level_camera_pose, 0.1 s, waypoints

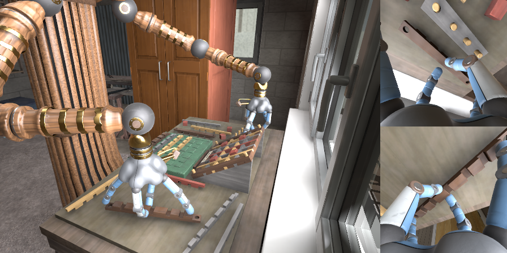R -132 478 533, 0 100 0, -16 0 -99, 17, tips 0 -17 177, 131 0 169, 0 19 178, -131 0 169. L 348 467 1102, 0 100 0, -80 0 60, 16, tips 0 18 179, 146 0 158, 0 -18 178, -146 0 158. Base. Camera 531, 0 38 93, 100 1 0
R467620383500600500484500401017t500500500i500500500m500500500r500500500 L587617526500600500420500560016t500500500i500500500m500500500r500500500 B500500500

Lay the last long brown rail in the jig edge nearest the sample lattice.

R470602390500600500508500400002t500522485i487500507m500464475r513500507 L587617526500600500420500560015m500501500
